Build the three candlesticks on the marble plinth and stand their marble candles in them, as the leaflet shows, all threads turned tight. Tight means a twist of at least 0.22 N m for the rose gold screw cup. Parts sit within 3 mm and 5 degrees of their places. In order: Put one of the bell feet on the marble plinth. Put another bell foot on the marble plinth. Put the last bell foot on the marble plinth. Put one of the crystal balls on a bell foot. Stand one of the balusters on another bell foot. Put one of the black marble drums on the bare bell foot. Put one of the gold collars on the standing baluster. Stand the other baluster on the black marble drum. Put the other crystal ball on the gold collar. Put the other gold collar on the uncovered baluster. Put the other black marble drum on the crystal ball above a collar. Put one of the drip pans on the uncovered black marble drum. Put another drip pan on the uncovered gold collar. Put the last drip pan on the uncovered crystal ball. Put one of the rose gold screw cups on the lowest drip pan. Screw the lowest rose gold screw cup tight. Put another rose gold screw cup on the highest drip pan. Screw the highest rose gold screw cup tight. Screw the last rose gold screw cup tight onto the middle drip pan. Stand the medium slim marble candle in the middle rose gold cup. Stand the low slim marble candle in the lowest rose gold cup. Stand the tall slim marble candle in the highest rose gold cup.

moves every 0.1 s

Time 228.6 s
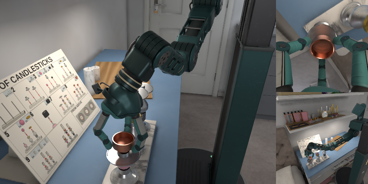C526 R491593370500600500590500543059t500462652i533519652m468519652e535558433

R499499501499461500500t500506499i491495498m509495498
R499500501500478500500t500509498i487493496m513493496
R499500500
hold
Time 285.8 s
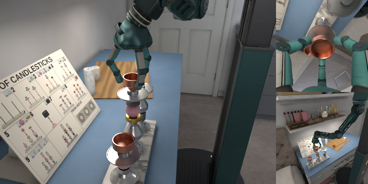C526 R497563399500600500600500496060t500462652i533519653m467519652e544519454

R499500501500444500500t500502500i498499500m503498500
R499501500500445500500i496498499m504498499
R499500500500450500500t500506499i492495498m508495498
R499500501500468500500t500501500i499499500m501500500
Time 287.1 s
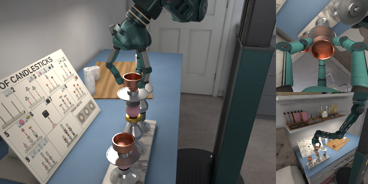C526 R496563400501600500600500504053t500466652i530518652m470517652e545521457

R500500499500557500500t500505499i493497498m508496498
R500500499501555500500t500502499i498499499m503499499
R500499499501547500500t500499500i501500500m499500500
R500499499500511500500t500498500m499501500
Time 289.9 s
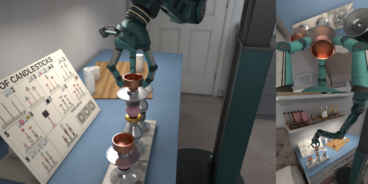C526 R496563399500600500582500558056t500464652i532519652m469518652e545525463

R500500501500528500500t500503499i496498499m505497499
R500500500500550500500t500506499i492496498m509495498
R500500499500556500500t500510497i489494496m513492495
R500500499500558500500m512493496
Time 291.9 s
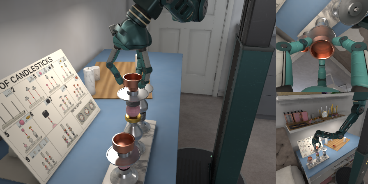C526 R496563400501600500600499505053t500466652i530518652m470517652e545521457

R500500499500557500500t500506498i491495497m509495497
R500499499500556500500t500502499i497498499m503498499
R499499499501547500500t500499500i501500500m499501500
R499499499501511500500t500499500i501501500m498501500
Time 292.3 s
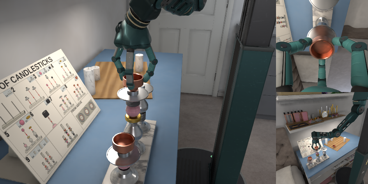C526 R496563400500600499575500434054t500465652i531518652m470518652e540511446

R499500499500472500500t500498500i502501500m498501500
R501500500500450500500t500498500m498501500
R501500502500444500500
R500500502500443500500
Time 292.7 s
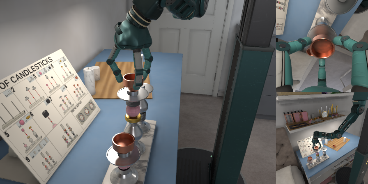C526 R497563399500600500599500484059t500463652i533519652m468519652e544519454

R499500501500443500500t500502500i498499500m502499500
R500500500500444500500t500501500
R500500501500450500500t500505499i493496498m507496498
R499500501499469501500t500499500i500500501m500500501
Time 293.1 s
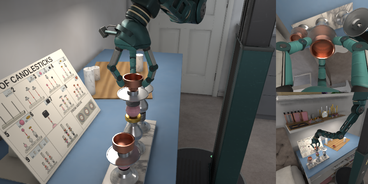C526 R497563400501600500581499559056t500464652i532518652m469518652e545525463

R499500500499488501500t500502500i495497499m504498499
R500500500500498500500t500506499i491495498m509495498
Rt500509498i488493496m513493496
R500500500500504499500
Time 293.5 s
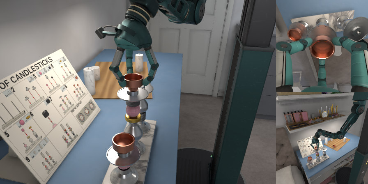C526 R496563399500600500574500567053t500466652i531518652m470517652e544525464

R500500501500521499500t500507498
R500500501500540500500t500506499i490494497m510494497
R500500500501552500500t500505499i491495497
R500500500501556500500m509495497
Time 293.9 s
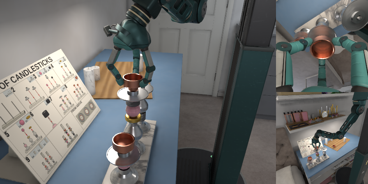C526 R496563400501600500597499525052t500466652i530517652m470517652e545523459

R500500500500558500500
R500500499500557500500t500503499i494497498m506496498
R500500499500555500500t500501500i498499500m502499500
R500500499501547500500t500499500i501500500m499500500
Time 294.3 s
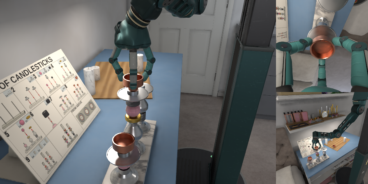C526 R496563400500600499585500447053t500466652i531518652m470517652e542514449

R500500499501511500500t500499500m499501500
R500500499500472500500t500498500i501501500m498501500
R501500500499449499500t500498500i501501500m498501500
R500499501500444500500
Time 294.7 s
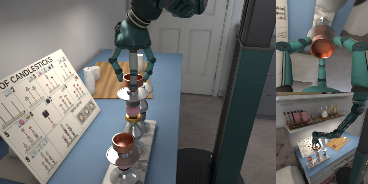C526 R497563399501600500594499465058t500463652i533519652m468518652e543516451

R499500501500443500500
R500500501500443500500t500502500i498499500m502499500
R500500501499445500500i497498500m503498500
R499500500499453500500t500505499i493496498m507496498
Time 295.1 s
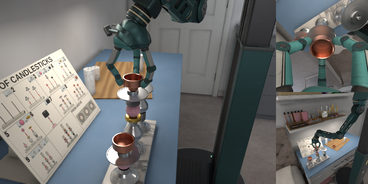C526 R497563400501600500590499544056t500464652i532519652m469518652e545524461

R499500500500490500500t500499500i499500500m501500500
R500500501500528500500t500503500i495497499m505497499
R500500500500550500500t500506498i491495497m510494497
R500500499500556501500t500510498i488493497m513493496
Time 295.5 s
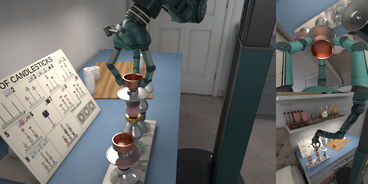C526 R496563400501600500597499525053t500465652i530517652m470518652e545523459

R500500499501558501500
R499500499500558500500t500506499i492495498m509495498
R499500499500556500500t500502499i497499499m503498499
R499500499501547500500t500499500i501500500m499500500
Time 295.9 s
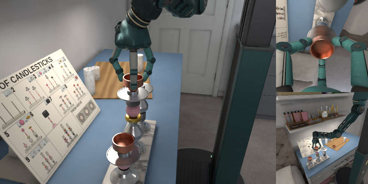C526 R497563400500600499584499446053t500465652i530517652m470517652e542514449

R499500499501511500500t500498500i501501500m499501500
R499500499500472500500t500498500i501501500m498501500
R501500500500449500500t500498500i501500500m498501500
R501499502500443500500m498501500
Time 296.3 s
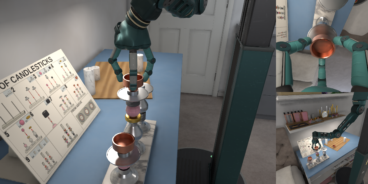C526 R496563399500600500594500465058t500463652i533519652m468518652e543516451

R500499502500443500500i500500499
R499500501500444500500t500502500i498499500m502499500
R499501501500445500500i497498500m503498500
R499501501500453500500t500506499i492496499m508495498
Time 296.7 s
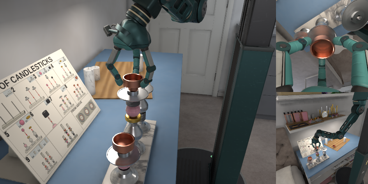C526 R496563399501600500590499544057t500464652i532519652m468518652e545524461

R500500501500490501500t500499500i500500501m501500500
R500500500500529500500t500503500i496498499m504497499
R500500500500550500500t500506498i492495497m510494497
R500500499500556500500t500510498i488493496m513493496
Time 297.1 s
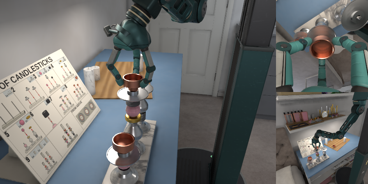C526 R496563400501600500597499525054t500465652i531518652m469518652e545523459

R500500499500557501500t500508498
R499499499500557500500t500506499i492495498m508495498
R499499499500556500500t500502499i497498499m503499499
R499499499501547500500t500499500i501500500m499500500
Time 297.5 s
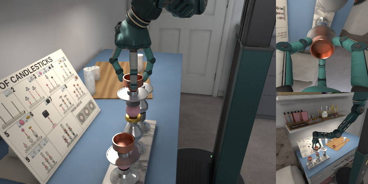C526 R496563400500600499585499447053t500466652i531518652m470517652e542514449

R499499499501511500500t500498500i501501500m498501500
R499499499500472500500t500498500i501501500m498501500
R501500501500450500500t500498500i501500500m498501500
R501500502500444500500m498501500
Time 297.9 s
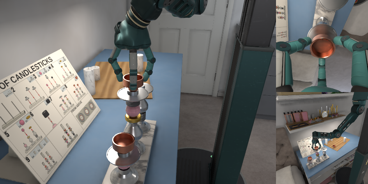C526 R496563399500600500594500465058t500463652i534519652m468518652e543516451

R500500502500443500500
R499500501500443500500t500502500i498499500m502499500
R500501500500445500500t500502500i497498500
R499501500500454500500t500505499i493496498m507496498
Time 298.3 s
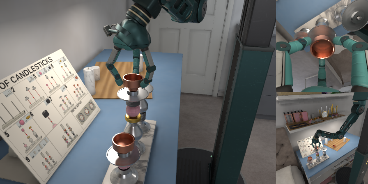C526 R496563399500600500590500544057t500464652i532519652m469518652e545524461

R500500501500490500500t500499500i499500500m500500501
R500499501500528500500t500503500i495497499m504498499
R500500500500550500500t500506499i491495498m509495498
R500500499500556500500t500510497i489493496m513492495
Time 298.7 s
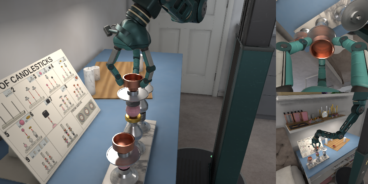C526 R496563400501600500597499525054t500465652i530518652m469518652e545523459

R500500499500557501500m512493496
R500500499501558501500t500506499i493496498m508495498
R500499499501556500500t500501500i498499500m502499500
R499499499500547500500t500499500i501500500m499500500
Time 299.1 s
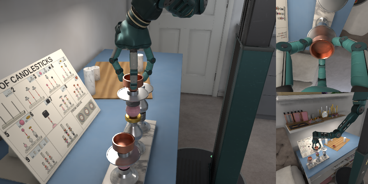C526 R497563400500600500585500447053t500465652i530518652m470517652e542514449

R499500499500511500500t500499500i501501500m498501500
R500500499501472500500t500498500i501501500m498501500
R501500500501450500500t500498500i501501500m497502500
R501499502500445500500t500498500
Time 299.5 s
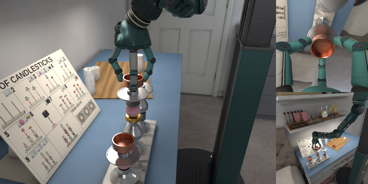C526 R496563399500600500594500465058t500463652i533519652m468518652e543516451

R500500502500443500500
R499500501500443500500t500502500i498499500m502499500
R499500501500445500500i497498500m503498500
R499500501500450500500t500506499i493496498m507496498
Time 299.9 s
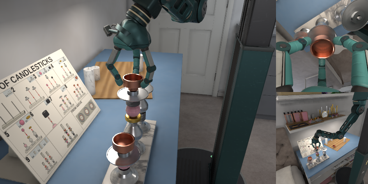C526 R496563399500600500590499544057t500464652i532519652m468518652e545524461

R500500500499468500500t500499500i499500500m500500501
R500500500t500503499i496498499m504498499
Rt500506499i491495498m509495498
R500501500500500500500t500510498i487493496m513493496
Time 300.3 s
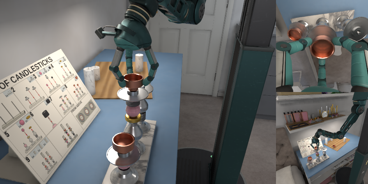C526 R496563399500600500574500567053t500466652i531518652m470517652e544525464

hold
R500500500500504500500t500506498i490494497m510494497
R500500501501521500500t500505499i492495498m508495498
R500500500501541500500t500503499i493496498m506496498
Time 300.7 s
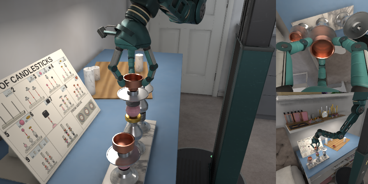C526 R496563400500600500586500552053t500466652i530517652m470517652e545525463

R500501500500553500500i494497498m506497498
R500500500500556500500
R500500500500557500500
R500500499501557500500i495497499m505497499
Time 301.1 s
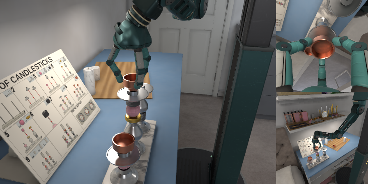C526 R496563400500600499596500474053t500466652i531518652m470517652e544519454

R500500499501555500500t500501500i498499500m502499500
R500500499500547500500t500499500i501500500m499500500
R500500499500511500500t500498500m499501500
R500500499500472500500t500498500i501501500m498501500
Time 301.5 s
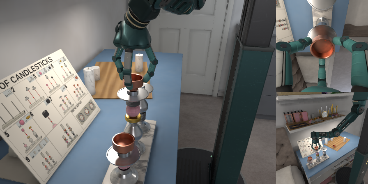C526 R496563399500600500580500440056t500464652i532519652m469518652e540511446

R501500500500449500500t500498500i501501500m498501500
R500500501500444500500m498501500
R499500502500443500500
R499500501500443500500t500502500i498499500m502499500
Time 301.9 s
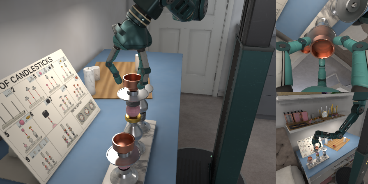C526 R496563400500600500599500516059t500462652i533519652m467519652e545521456

R500500500500444500500t500502500i497498500m503498500
R500500500499454500500t500505499i493496498m507496498
R500500501499490500500t500500501i499500500m501500500
R500500501500528500500t500503500i495497499m504497499
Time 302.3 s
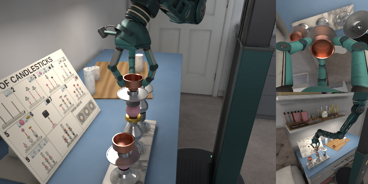C526 R496563400500600500586500551055t500464652i531518652m469518652e545525463

R500500500500550500500t500507498i491495497m509495497
R500500499500556500500t500510497i488493497m513493496
R499500499501557500500t500508497i490494497m511493496
R499499499501558500500t500505498i493496498m508495498
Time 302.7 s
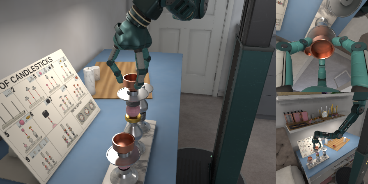C526 R497563400501600500597499474052t500466652i530517652m470517652e544519454

R499499499501556501500t500501500i498499500m502499500
R499499499501547501500t500499500i501500500m499500500
R499499499500511500500t500499500i501501500m498501500
R499499500500472499500t500498500i501501500m498501500
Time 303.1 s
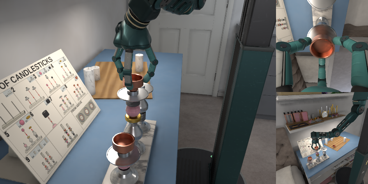C526 R496563399500600499580500440057t500463652i533519652m469518652e540511446

R500500501500450500500t500498500m498501500
R501500502500444500500i500500499m498501500
R500500502500443500500
R500500501500443500500t500502500i498499500m502499500
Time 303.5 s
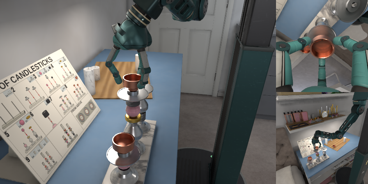C526 R496563400501600500599499516059t500462652i533519652m467519652e544521456

R500500500500444501500t500502500i498499500
R499500500500453501500t500505499i493496499m507496499
R499500501500490500500t500502500i501500500m501499500
R500500501500529500500t500502499i496498499m504498499
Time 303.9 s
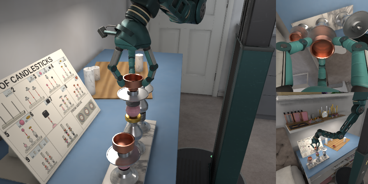C526 R496563400500600500586500551055t500465652i531518652m469518652e545525463

R500500500500551500500t500505499i492496498m509495498
R500500500500556500500t500509498i488493497m513493496
R500500500500557500500t500509498
R500500500500557500500t500506499i492495498m508495498
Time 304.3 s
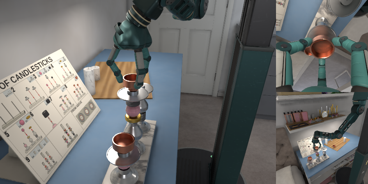C526 R496563400500600500597499474052t500466652i530517652m470517652e544519454

R500500500500555500500t500502499i498499499m503499499
R499500500501547500500t500499500i501500500m499500500
R499500499501511500500t500498500i502501500m499501500
R500500499500472500500t500498500i502501500m498501500
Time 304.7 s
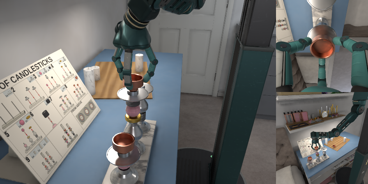C526 R496563399500600500580500439056t500464652i532519652m469518652e540511446

R501500500499449500500t500498500
R500499502499443500500
R499499502500443501500
R500500501500444501500t500502501i499499501m502499501
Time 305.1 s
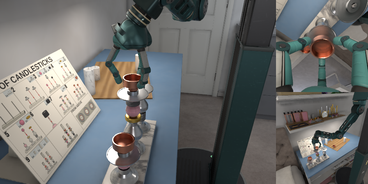C526 R496563400500600500599500516059t500462652i533519652m468519652e545521457

R500501500500445500500t500501500i498499500m502499500
R499500500500453500500t500505499i494496499m507496498
R499500500499489500500t500501500i499500500m501500500
R500500501499529500500t500504500i496497499m505497499
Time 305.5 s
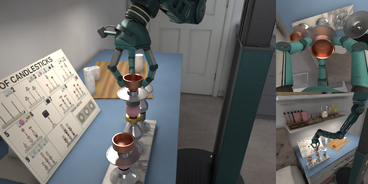C526 R496563400500600500586500551055t500465652i531518652m469518652e545525463

R500500501500551500500t500507498i491495497m510494497
R500500499501556500500t500510497i488493496m514492495
R500500499501557500500t500509497i490494497m512493496
R500499500500557500500t500506499i493496499m508495498
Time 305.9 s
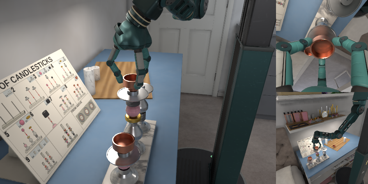C526 R496563400501600500597499474052t500466652i530517652m471517652e544519454

R500499500500556501500t500502500i498499500m502499500
R500499500501547500500t500499500i501500500m499500500
R500499499501510500500t500498500m499501500
R500500499500471500500t500498500i502501500m498501500
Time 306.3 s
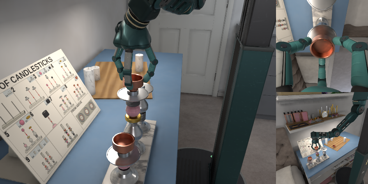C526 R496563399500600500580500440056t500464652i532519652m469518652e540511446

R500500500499450500500t500498500m498501500
R500500502500444500500m498501500
R500500502500443500500
R500500501500443500500t500503500i498499500m502499500
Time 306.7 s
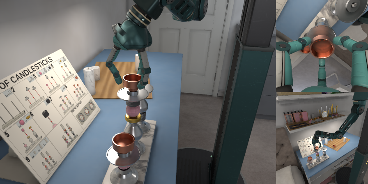C526 R497563400501600500599499516059t500462652i533519652m467519652e545521456

R499500500499445500500t500502500i497498500m503498500
R499500500499450500500t500506499i493496498m508496498
R499500500499469501500t500501500i499499500m501499500
R499500501500488501500t500504499i495497499m505497499
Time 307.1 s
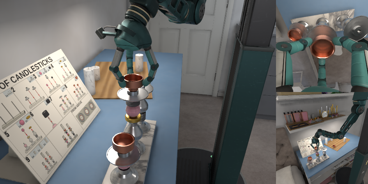C526 R496563399500600500574500567055t500465652i532518652m469518652e544525464

Rt500507498i490494497m510494497
Rt500508498i488493497m512493496
R500500500500504500500t500506498i491495497m510494496
R500500501500521500500t500505499i492496498m508495498
